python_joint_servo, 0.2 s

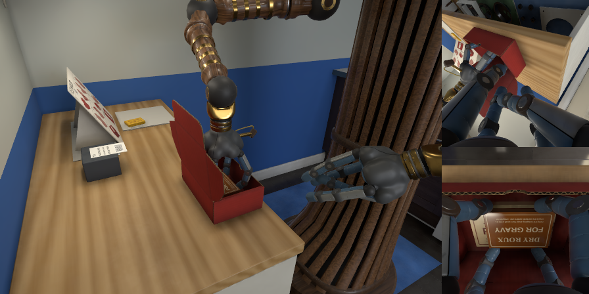R joints 21 88 -115 99 83 -65 35, 630 -6 899, 0 0 -100, 71 71 0, 103, tips 0 -61 179, 58 -4 178, -4 61 178, -61 5 178. L joints 92 91 -132 136 53 -6 4, 491 247 994, 50 -65 -57, -35 46 -82, 0, tips 0 -29 159, 32 -5 189, -1 -37 190, -32 -3 189. Torso joints 417. Base. Camera 950 608 1382, -41 -79 -46, -89 46 1
right.servo_j([0.370, 1.531, -2.009, 1.722, 1.450, -1.141, 0.605])
right.gripper.move(0.103)
right.move_thumb(0.000, -0.061, 0.179)
right.move_index(0.058, -0.004, 0.178)
right.move_middle(-0.004, 0.061, 0.178)
right.move_ring(-0.061, 0.005, 0.178)
left.servo_j([1.599, 1.584, -2.308, 2.376, 0.923, -0.109, 0.070])
left.gripper.move(0.000)
left.move_thumb(0.000, -0.029, 0.159)
left.move_index(0.032, -0.005, 0.189)
left.move_middle(-0.001, -0.037, 0.190)
left.move_ring(-0.032, -0.003, 0.189)
torso.move(0.417)
base.move(0.000, 0.000, 0.000)

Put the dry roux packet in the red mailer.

right.gripper.move(0.105)
right.move_thumb(0.000, -0.063, 0.179)
right.move_middle(-0.004, 0.063, 0.178)
right.move_ring(-0.062, 0.004, 0.178)
left.servo_j([1.599, 1.584, -2.309, 2.376, 0.923, -0.108, 0.070])
left.move_thumb(0.000, -0.030, 0.158)
left.move_middle(-0.001, -0.034, 0.190)
left.move_ring(-0.032, -0.003, 0.190)
